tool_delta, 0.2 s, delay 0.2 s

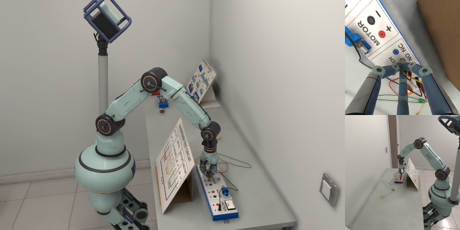R 140 980 1211, -1 100 2, -55 -3 83, 0, tips 0 -7 146, 6 5 146, -6 6 146. Base. Camera 1054, -2 47 88, 100 4 0

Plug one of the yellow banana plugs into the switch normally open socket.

R499499501499500500501t500509496i488492493m511492493 B500500500
